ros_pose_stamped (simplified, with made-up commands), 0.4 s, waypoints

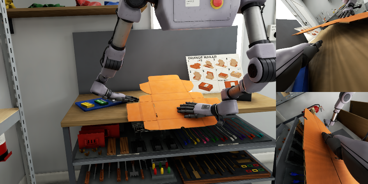R 259 -96 754, 64 19 -75, 28 85 46, 31, tips 55 104 74, 31 146 94, 5 154 101, -20 144 98, -45 124 84. L 482 281 775, 8 -32 -95, -22 92 -33, 28, tips 56 -104 75, 30 -140 101, 5 -153 102, -20 -141 102, -44 -121 88. Base. Camera -893 311 1214, 97 -8 -23, -10 -99 -4
right_pose: {position: {x: 0.2590, y: -0.0960, z: 0.7540}, orientation: {x: 0.213, y: 0.910, z: 0.178, w: 0.307}}
right_gripper: {position: 0.0307}
right_thumb: {thumb_x: 0.0549, thumb_y: 0.1042, thumb_z: 0.0743}
right_index: {index_x: 0.0306, index_y: 0.1455, index_z: 0.0942}
right_middle: {middle_x: 0.0050, middle_y: 0.1542, middle_z: 0.1010}
right_ring: {ring_x: -0.0201, ring_y: 0.1444, ring_z: 0.0977}
right_little: {little_x: -0.0446, little_y: 0.1236, little_z: 0.0837}
left_pose: {position: {x: 0.4817, y: 0.2811, z: 0.7749}, orientation: {x: -0.117, y: 0.979, z: -0.164, w: 0.020}}
left_gripper: {position: 0.0280}
left_thumb: {thumb_x: 0.0557, thumb_y: -0.1037, thumb_z: 0.0748}
left_index: {index_x: 0.0299, index_y: -0.1405, index_z: 0.1006}
left_middle: {middle_x: 0.0050, middle_y: -0.1529, middle_z: 0.1024}
left_ring: {ring_x: -0.0197, ring_y: -0.1414, ring_z: 0.1018}
left_little: {little_x: -0.0439, little_y: -0.1205, little_z: 0.0875}
base: {forward: 0.0000, left: 0.0000, turn_left: 0.000}

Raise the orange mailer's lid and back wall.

right_pose: {position: {x: 0.2616, y: -0.1000, z: 0.7514}, orientation: {x: 0.206, y: 0.909, z: 0.166, w: 0.322}}
right_gripper: {position: 0.0275}
right_thumb: {thumb_x: 0.0566, thumb_y: 0.1033, thumb_z: 0.0744}
right_index: {index_x: 0.0295, index_y: 0.1401, index_z: 0.1003}
right_middle: {middle_x: 0.0050, middle_y: 0.1512, middle_z: 0.1044}
right_ring: {ring_x: -0.0202, ring_y: 0.1443, ring_z: 0.0984}
right_little: {little_x: -0.0444, little_y: 0.1238, little_z: 0.0838}
left_pose: {position: {x: 0.4930, y: 0.2054, z: 0.7748}, orientation: {x: -0.053, y: 0.982, z: -0.179, w: 0.041}}
left_gripper: {position: 0.0282}
left_thumb: {thumb_x: 0.0556, thumb_y: -0.1037, thumb_z: 0.0747}
left_index: {index_x: 0.0300, index_y: -0.1431, index_z: 0.0969}
left_middle: {middle_x: 0.0050, middle_y: -0.1530, middle_z: 0.1023}
left_ring: {ring_x: -0.0197, ring_y: -0.1445, ring_z: 0.0977}
left_little: {little_x: -0.0441, little_y: -0.1224, little_z: 0.0845}
base: {forward: 0.0001, left: 0.0000, turn_left: 0.000}
